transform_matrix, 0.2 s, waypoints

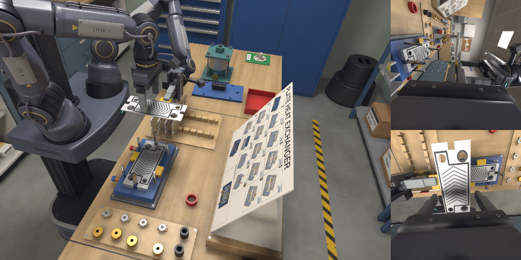R 380 -103 242, 0 0 -100, 0 -100 0, 92. L 417 -47 210, 1 -100 0, 0 0 100, 3. Base. Camera 668 -753 756, -15 72 -67, 97 24 4
right matrix: 1.000 0.002 0.001 0.380 0.002 -1.000 -0.002 -0.103 0.001 0.002 -1.000 0.242; gripper: 0.092
left matrix: 1.000 0.000 0.006 0.417 0.006 -0.004 -1.000 -0.047 0.000 1.000 -0.004 0.210; gripper: 0.003
base: 0.000 0.000 0.000

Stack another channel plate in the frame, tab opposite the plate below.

right matrix: 1.000 0.002 0.001 0.380 0.002 -1.000 -0.003 -0.102 0.001 0.003 -1.000 0.228
left matrix: 1.000 0.001 0.006 0.417 0.006 -0.002 -1.000 -0.047 -0.001 1.000 -0.002 0.210; gripper: 0.000
